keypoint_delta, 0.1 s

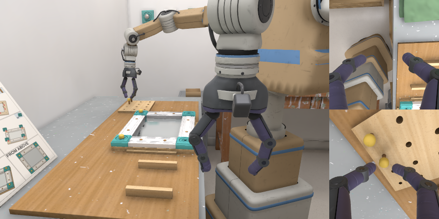R -199 300 1198, -9 99 -12, 79 0 -62, 25, tips 0 -21 146, 0 21 146. L 100 204 332, 0 100 0, -99 0 14, 58, tips 0 38 146, 0 -37 146. Base. Camera 374, -1 30 95, 100 3 0

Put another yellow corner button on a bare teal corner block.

R500520500496499503503500497t500500500i500500500 L500500500504500500496500501t500499500i500500500 B500500500
